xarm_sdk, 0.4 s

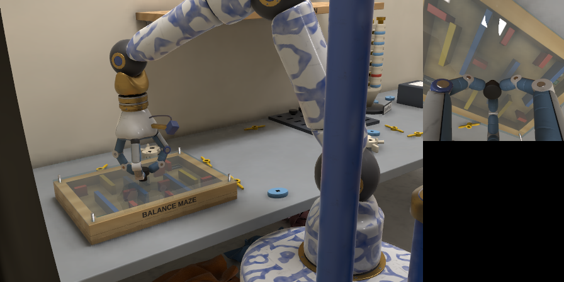R 402 249 58, -2 -2 -100, 0 100 -2, 27, tips 0 -24 132, 18 10 132, -18 10 133. Base. Camera -453 598 433, 81 -50 -32, -53 -85 -3
arm.set_servo_cartesian([401.7, 249.4, 57.8, -178.8, -1.0, -179.9])
arm.set_gripper_position(164)
arm.move_thumb(0.0, -23.9, 131.9)
arm.move_index(18.2, 9.6, 132.4)
arm.move_middle(-18.0, 9.7, 132.5)
base.move(0.0, 0.0, 0.0)

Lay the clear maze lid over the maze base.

arm.set_servo_cartesian([401.7, 249.7, 68.9, -178.8, -1.0, -179.9])
arm.set_gripper_position(264)
arm.move_thumb(0.0, -30.4, 131.9)
arm.move_index(25.8, 15.0, 132.5)
arm.move_middle(-25.7, 14.7, 132.6)
